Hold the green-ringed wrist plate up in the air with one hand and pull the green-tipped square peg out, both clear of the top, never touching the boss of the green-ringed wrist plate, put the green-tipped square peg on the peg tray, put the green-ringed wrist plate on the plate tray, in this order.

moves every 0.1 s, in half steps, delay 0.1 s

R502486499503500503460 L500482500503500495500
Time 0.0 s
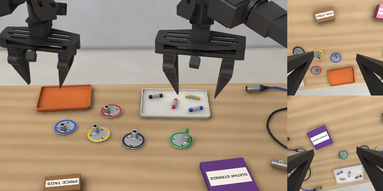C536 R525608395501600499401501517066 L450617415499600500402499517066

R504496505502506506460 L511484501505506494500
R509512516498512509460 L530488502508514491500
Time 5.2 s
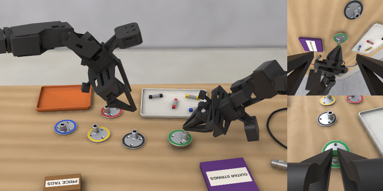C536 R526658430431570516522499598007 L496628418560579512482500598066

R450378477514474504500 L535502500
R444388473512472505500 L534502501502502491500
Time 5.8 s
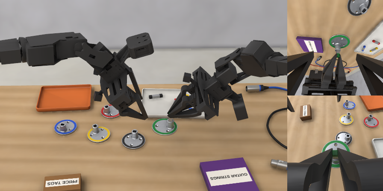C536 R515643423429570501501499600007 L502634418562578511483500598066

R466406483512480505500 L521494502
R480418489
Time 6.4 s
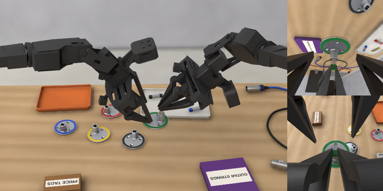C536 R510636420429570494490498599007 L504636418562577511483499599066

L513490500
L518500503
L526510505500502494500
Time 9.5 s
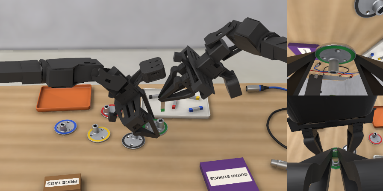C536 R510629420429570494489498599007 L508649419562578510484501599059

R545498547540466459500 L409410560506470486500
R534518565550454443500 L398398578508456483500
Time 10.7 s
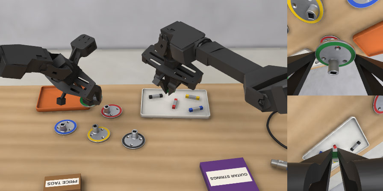C536 R516650453502594535416483552007 L465653455539579546421503562059

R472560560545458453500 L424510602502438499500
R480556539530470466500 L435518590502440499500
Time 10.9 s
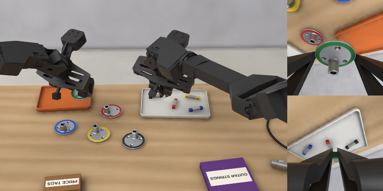C536 R514656459511587548408490538007 L458654462532580552412504548059

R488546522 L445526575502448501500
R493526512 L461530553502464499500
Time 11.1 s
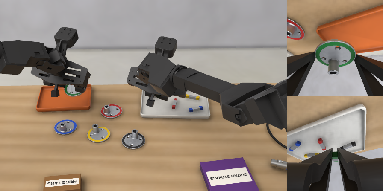C536 R513661463515581557404498529007 L452656469522580556405504532059

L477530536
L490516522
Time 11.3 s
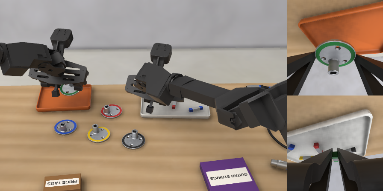C536 R512665464517579559403501526007 L448660473514580558402503520059

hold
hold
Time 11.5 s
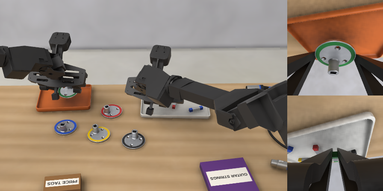C536 R512666464517579560403501526007 L447663475512581558401503517059

hold
R499500502504500501500
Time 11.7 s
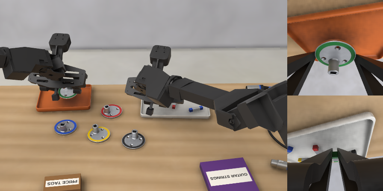C536 R512666464517579560403501526007 L447664475512581558401503517059

R498510501
R498518501506500500500
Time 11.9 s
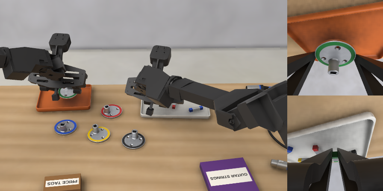C536 R512666464517578560403501526007 L447664475512581558401503517059

R496516501
hold
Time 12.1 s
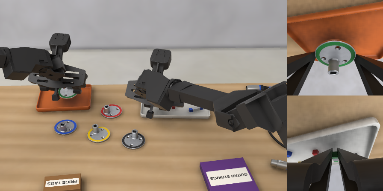C536 R512669464517578560404501526007 L447664475512581558401503517059

R497498503
hold
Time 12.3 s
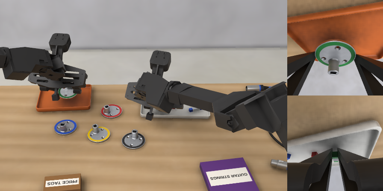C536 R512669464517577561403501526007 L447664475512581558401503517059

hold
R496492501502500501511 L502488508
R496484501 L502488508501500498500
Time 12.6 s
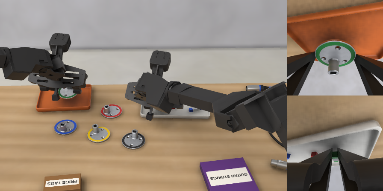C536 R512669464517577561403501526007 L447664475512581558401503517059

R497474503503500503500
R497462503 L504486507
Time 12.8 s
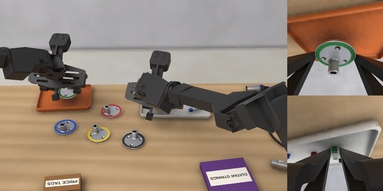C536 R512669464517577562403501526017 L447664475512581558401503517059

R497442503506500505500 L505486509497498497500
R496420499 L507490510493500498500
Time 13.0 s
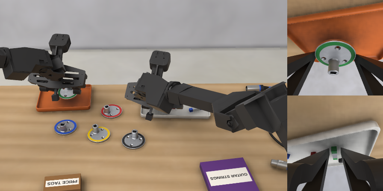C536 R512669464517577562403501526018 L447664475512581557401503517059

R495394489 L506498513487500500500
R495368474 L506506513481500499500
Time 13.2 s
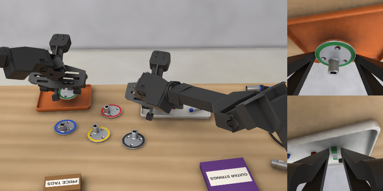C536 R512669464517577561403501526018 L447665475512582556401503517059

R495356454 L505510511481500499500
R496358437511500507500 L505508509483500499500
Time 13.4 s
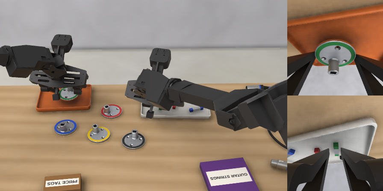C536 R513665462518578560404502526018 L447666475512585552402503517059

R499370432 L505502509487498500500
R502382435 L505496509
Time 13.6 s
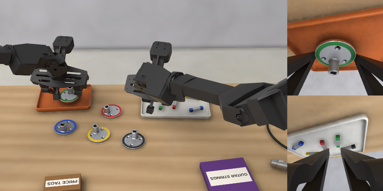C536 R512659458518578560404502526018 L447669475511588546402503517059

R503398447
R503414460
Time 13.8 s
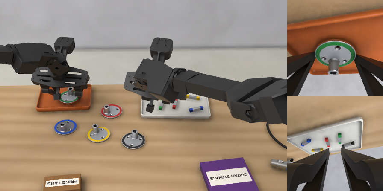C536 R512653452517578561404501526018 L447669476511589544401503517059

R501428477
R500438487 L504490507501500498500
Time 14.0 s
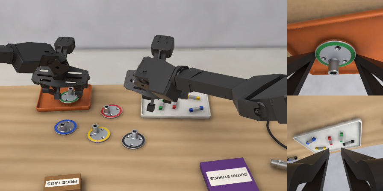C536 R513650448517577561404501526018 L447669476510590543401504517059

hold
hold
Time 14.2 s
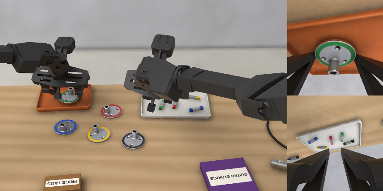C536 R513649447517577561404501526018 L447669476511590543401504517059

L504482507501500498510
L504474507503500495500
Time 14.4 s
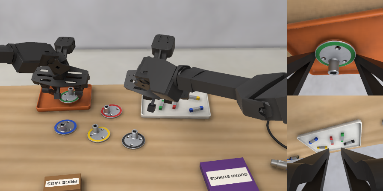C536 R513649447518577561404501526018 L447669476511590543401504517059

L507462508505500494500
L507448508506498492500
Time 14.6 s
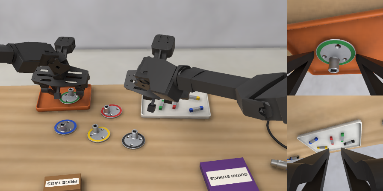C536 R513649447518577561404501526018 L447669476511590543402504517066

L506432507
L507414502508500491500
L507390494508500491500
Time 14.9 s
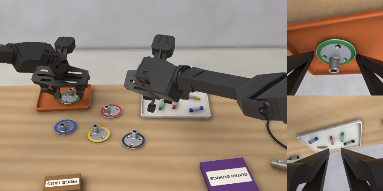C536 R513649447518577561404501526018 L447669475511590542401504517066

L506366486
L505356474508502491500
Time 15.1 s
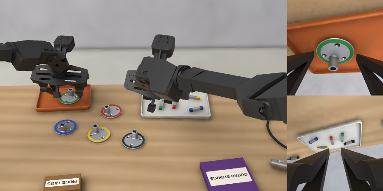C536 R513649447518577561404501526018 L447667475510590542401504516066

L502356466
L497364463507502494500
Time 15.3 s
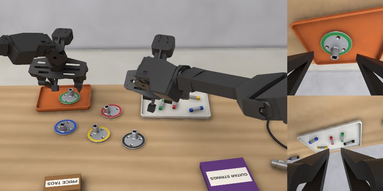C536 R513649447518577561404501526018 L447660473511590542401504517066

L496372464
L495388470
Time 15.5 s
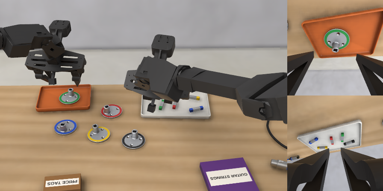C536 R513649447518577561404501526018 L447653471511590542402504517066

L498404478
L498424486
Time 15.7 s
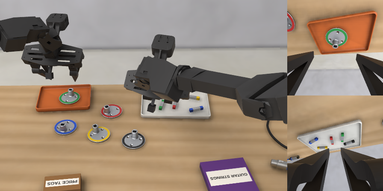C536 R513649447518577561404501526018 L446648468511590542402504517066

L500438492
hold
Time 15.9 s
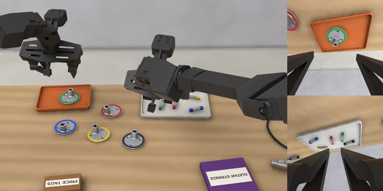C536 R513649447518577561404501526018 L446645467511590542402504517066

hold
hold
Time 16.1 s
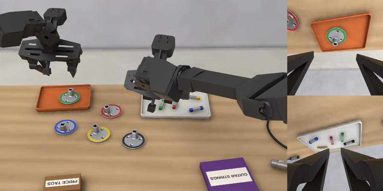C536 R513649447518577561404501526018 L446644467511590542402504517066

hold
hold
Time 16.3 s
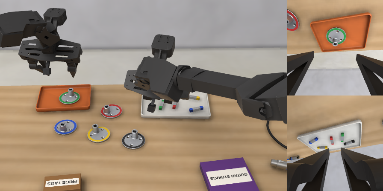C536 R513649447518577561404501526018 L446644467511590542402504517066

hold
hold
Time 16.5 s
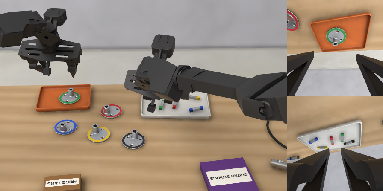C536 R513649447518577561404501526018 L446644467511590542402504517066

hold
hold
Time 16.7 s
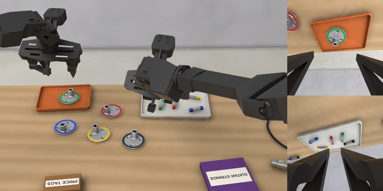C536 R513649447518577561404501526018 L446644467511590542402504517066

hold
hold
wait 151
done
